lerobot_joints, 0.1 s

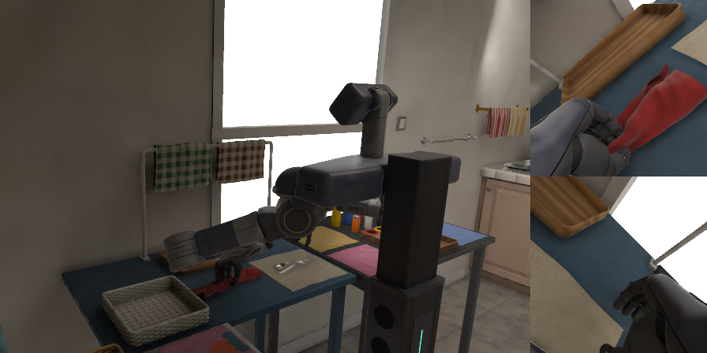R joints 60 62 -88 89 49 -55 22, 566 -255 52, 2 0 -100, 98 18 2, 48, tips 15 16 124, 21 78 126, 4 78 125, -13 78 121, -27 80 109. L joints 52 67 -116 109 16 -63 83, 472 150 15, 9 0 -100, -100 0 -9, 6, tips 18 -40 121, 21 -62 125, 4 -60 124, -13 -60 122, -27 -59 109. Torso joints 565. Base. Camera -689 894 706, 78 -59 -22, -59 -80 4
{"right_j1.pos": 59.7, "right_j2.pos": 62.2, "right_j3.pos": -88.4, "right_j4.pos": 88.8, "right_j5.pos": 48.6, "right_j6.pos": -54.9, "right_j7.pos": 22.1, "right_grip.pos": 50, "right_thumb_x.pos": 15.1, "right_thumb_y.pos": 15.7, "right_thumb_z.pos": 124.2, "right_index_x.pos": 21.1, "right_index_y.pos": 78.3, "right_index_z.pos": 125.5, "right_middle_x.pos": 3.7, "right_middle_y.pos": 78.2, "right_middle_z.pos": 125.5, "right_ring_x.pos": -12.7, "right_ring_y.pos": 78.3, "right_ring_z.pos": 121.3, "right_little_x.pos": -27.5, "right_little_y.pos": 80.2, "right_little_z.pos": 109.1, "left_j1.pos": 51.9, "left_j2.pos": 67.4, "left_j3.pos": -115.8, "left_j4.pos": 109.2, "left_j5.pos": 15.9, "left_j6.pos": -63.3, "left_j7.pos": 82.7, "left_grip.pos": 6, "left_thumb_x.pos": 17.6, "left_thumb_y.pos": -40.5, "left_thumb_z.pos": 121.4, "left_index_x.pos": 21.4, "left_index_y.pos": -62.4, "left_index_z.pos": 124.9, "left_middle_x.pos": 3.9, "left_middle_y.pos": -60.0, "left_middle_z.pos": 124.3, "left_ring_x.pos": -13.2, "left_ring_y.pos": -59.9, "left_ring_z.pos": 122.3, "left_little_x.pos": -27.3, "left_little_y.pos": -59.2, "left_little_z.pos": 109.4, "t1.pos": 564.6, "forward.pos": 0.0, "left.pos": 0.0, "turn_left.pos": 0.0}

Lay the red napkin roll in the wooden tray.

{"right_j1.pos": 59.7, "right_j2.pos": 62.3, "right_j3.pos": -88.4, "right_j4.pos": 88.8, "right_j5.pos": 48.6, "right_j6.pos": -54.9, "right_j7.pos": 22.1, "right_grip.pos": 50, "right_thumb_x.pos": 15.4, "right_thumb_y.pos": 15.9, "right_thumb_z.pos": 124.2, "right_index_x.pos": 21.0, "right_index_y.pos": 77.7, "right_index_z.pos": 125.6, "right_middle_x.pos": 3.8, "right_middle_y.pos": 78.3, "right_middle_z.pos": 125.5, "right_ring_x.pos": -12.7, "right_ring_y.pos": 78.5, "right_ring_z.pos": 121.3, "right_little_x.pos": -27.3, "right_little_y.pos": 79.6, "right_little_z.pos": 109.0, "left_j1.pos": 51.9, "left_j2.pos": 67.5, "left_j3.pos": -115.7, "left_j4.pos": 109.1, "left_j5.pos": 16.3, "left_j6.pos": -63.4, "left_j7.pos": 82.6, "left_grip.pos": 0, "left_thumb_x.pos": 17.7, "left_thumb_y.pos": -58.9, "left_thumb_z.pos": 113.2, "left_index_x.pos": 20.6, "left_index_y.pos": -47.6, "left_index_z.pos": 119.9, "left_middle_x.pos": 4.2, "left_middle_y.pos": -54.5, "left_middle_z.pos": 122.2, "left_ring_x.pos": -12.1, "left_ring_y.pos": -53.9, "left_ring_z.pos": 120.3, "left_little_x.pos": -27.3, "left_little_y.pos": -58.2, "left_little_z.pos": 109.4, "t1.pos": 564.4, "forward.pos": -0.1, "left.pos": 0.0, "turn_left.pos": 0.0}
